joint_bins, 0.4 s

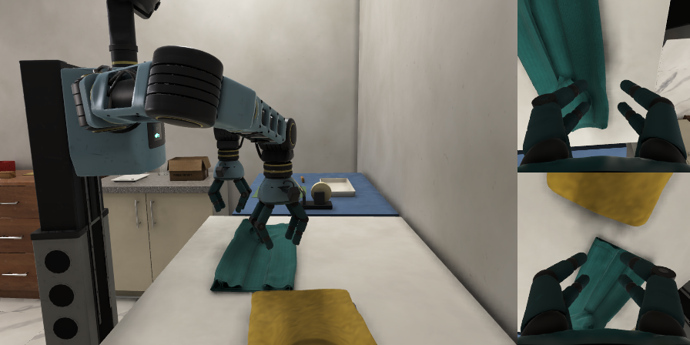R joints 96 56 -110 121 -95 75 49, 397 -194 901, 0 0 -100, -96 -27 0, 43, tips 18 -30 131, 19 30 131, -19 30 131, -19 -30 131. L joints 95 39 -110 136 80 -75 80, 290 95 901, -1 0 -100, -96 29 0, 43, tips 19 30 131, 19 -29 131, -19 -29 131, -19 29 131. Torso joints 704. Base. Camera 310 -958 1173, 6 98 -17, 100 -7 -3

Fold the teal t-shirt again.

125 131 128 128 126 123 83 102 128 128 128 128 128 128 128 128 128 128 128 128 125 94 134 111 133 125 95 101 128 128 128 128 127 128 128 127 128 128 129 128 128 128 128 128
